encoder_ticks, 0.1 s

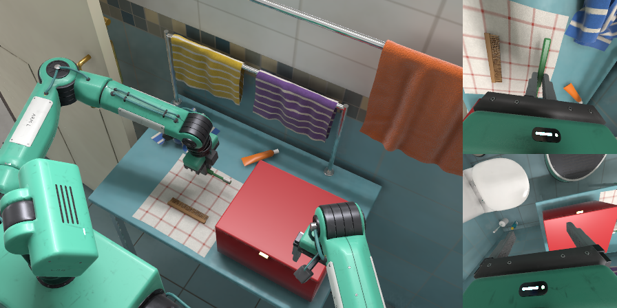R joints 11 109 11 128 -61 95 -141, 360 -407 307, 0 0 -100, 0 100 0, 110. L joints 93 24 -101 103 84 -79 -9, 562 36 80, 12 0 -99, 99 2 12, 11. Torso joints 558. Base. Camera -87 -480 1328, 48 31 -82, 53 -85 -1
2178,3292,2172,3508,1354,3129,449,110,3104,2315,900,3216,2998,1155,1949,11,558,0,0,2048

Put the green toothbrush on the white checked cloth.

2178,3295,2175,3505,1359,3130,448,110,3097,2322,901,3266,3027,1144,1985,8,555,0,0,2048
